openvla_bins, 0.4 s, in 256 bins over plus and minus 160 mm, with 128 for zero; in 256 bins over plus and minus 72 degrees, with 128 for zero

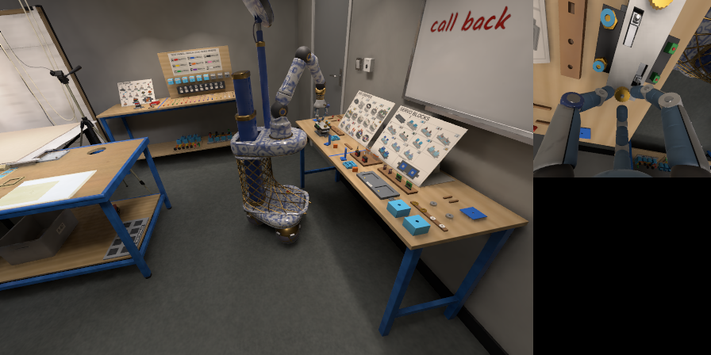R 408 -453 1742, 9 84 53, -99 5 9, 28, tips 0 -22 147, 19 11 147, -19 11 147. Base. Camera 1392, -9 -84 -53

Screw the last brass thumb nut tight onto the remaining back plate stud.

128 130 130 121 67 89 48 128 128 128 127 127 128 129 127 128 128 128 128
